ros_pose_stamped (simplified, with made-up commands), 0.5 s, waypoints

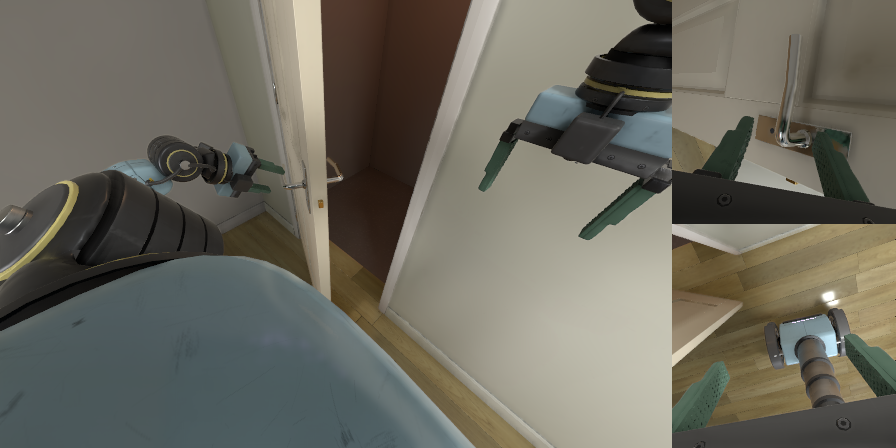R 416 70 1180, 0 0 -100, 0 -100 0, 110. L 254 532 1045, 81 5 -59, 58 -31 76, 57. Camera 73 62 1368, 45 54 -71, 77 -64 0
right_pose: {position: {x: 0.4158, y: 0.0703, z: 1.1803}, orientation: {x: -1.000, y: 0.000, z: 0.000, w: 0.000}}
right_gripper: {position: 0.1100}
left_pose: {position: {x: 0.2540, y: 0.5323, z: 1.0446}, orientation: {x: 0.715, y: 0.533, z: 0.379, w: 0.246}}
left_gripper: {position: 0.0570}

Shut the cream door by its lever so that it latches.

right_pose: {position: {x: 0.4159, y: 0.0704, z: 1.1804}, orientation: {x: -1.000, y: 0.000, z: 0.000, w: 0.000}}
left_pose: {position: {x: 0.2673, y: 0.5804, z: 1.0460}, orientation: {x: 0.642, y: 0.584, z: 0.432, w: 0.248}}
